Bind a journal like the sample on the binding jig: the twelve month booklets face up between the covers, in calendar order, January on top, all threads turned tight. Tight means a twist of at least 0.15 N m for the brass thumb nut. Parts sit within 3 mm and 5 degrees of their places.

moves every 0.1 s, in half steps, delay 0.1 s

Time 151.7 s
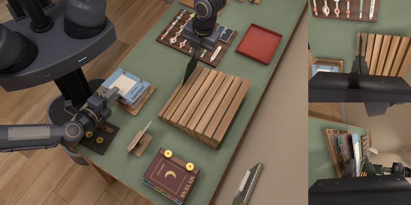C561 R465695368550526583512403523028e369645301 L535674394495600502585505448002e495566434

R486456468492496471497e457508500 L434442464515500524500
R494452479491496467500e466516503 L412472454520500531500
R497450484491496465500 L402490450523500534500
R497450486491494463500 L400490448521500535500
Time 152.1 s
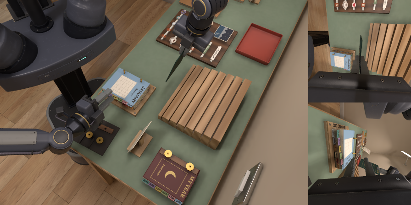C561 R462686361553519582491404528025e360645301 L521663386478596514582526449002e493564431

R497450484491494463500 L401490450521500535500
R495450485493496465500 L401488450521500535500
R495450485493496465500 L402488450521498535500
R495450487491494465500 L405488451519498535500
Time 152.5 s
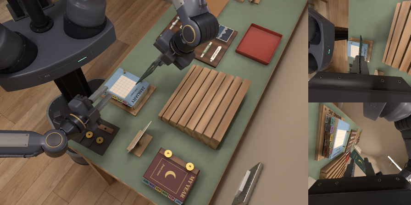C561 R462676358554510583466412533025e355648302 L501661375455585528572553456002e496569419

R495450485491496465500 L421490459516500529500
R495452487491496467500 L441492471512500520500
R496462491495496473500 L469494486506500511500
R497472494496496478500
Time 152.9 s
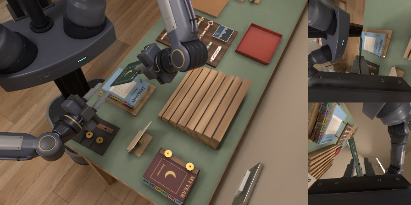C561 R461666354553503585445425537025e353651303 L486660367441572537561570462002e497576409

R499484496 L498498500
hold
hold
R498500502
R501502504
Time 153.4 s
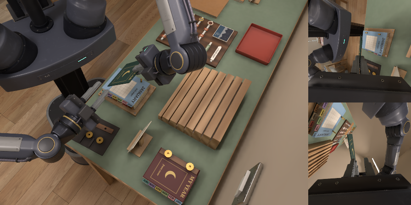C561 R461663353552500586439430537025e353652303 L485659366440571537560570463002e497576408

R517514505
R534528510
R544526526
R545516542
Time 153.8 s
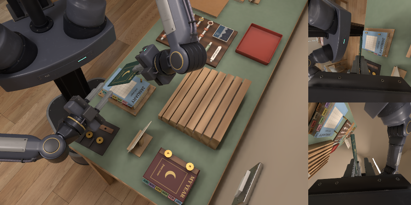C561 R464666354552500586439429537025e357654303 L485659366440571537560570462002e497576408

R538508548
R526502540
R511498524
R502498510
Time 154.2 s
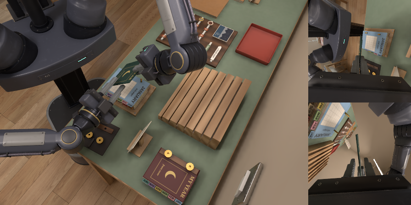C561 R472669363552500586439429537025e365657304 L486659366440571537560570462002e497576408

hold
R498498500500502498475
hold
R498498500500500500500
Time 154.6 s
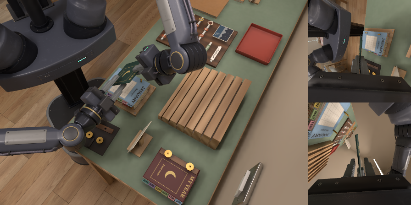C561 R473669364552500585439430537025e365657304 L486659366440571537560570463002e497576408

hold
R498500502
L500500502
L500500502500500500516
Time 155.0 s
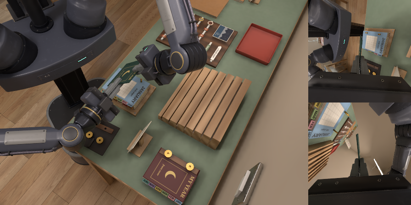C561 R473669363552500585440429537002e365657304 L485659366440571537560571462002e497576408

R498498502
L500498500500498498500
hold
R494502503e496508503 L500494500
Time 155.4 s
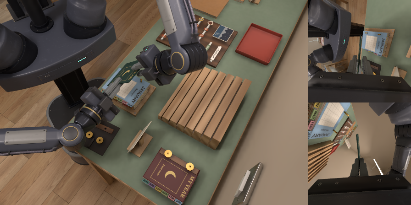C561 R473669364552500585440429537002e365657304 L486659366440571537560571463018e497577408

R480522514e483520505 L517476491
R464542523501500506500e471526508 L537456482500500498500
R469544520507502517500e476514505 L551454500494500489500
R482532514512502530500e491490498 L556464526486500478500
